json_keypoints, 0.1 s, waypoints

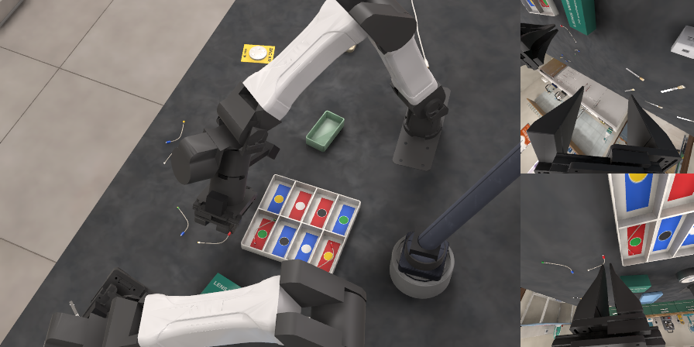R 321 22 31, 6 40 -91, -99 11 -2, 9. L 368 260 112, 40 -61 -69, 39 79 -48, 75. Camera -13 708 1282, 21 -53 -82, -95 -31 -4
{"right": {"points": [313.3, -26.0, 140.6, 335.4, 20.3, 31.2, 306.2, 23.6, 30.6]}, "left": {"points": [320.7, 333.5, 193.8, 386.8, 297.6, 88.9, 349.7, 222.7, 134.2]}}

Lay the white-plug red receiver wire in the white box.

{"right": {"points": [313.5, -26.8, 140.6, 336.5, 18.8, 31.1, 307.4, 22.9, 30.6]}, "left": {"points": [320.8, 333.3, 193.8, 386.9, 297.4, 88.9, 349.8, 222.6, 134.2]}}
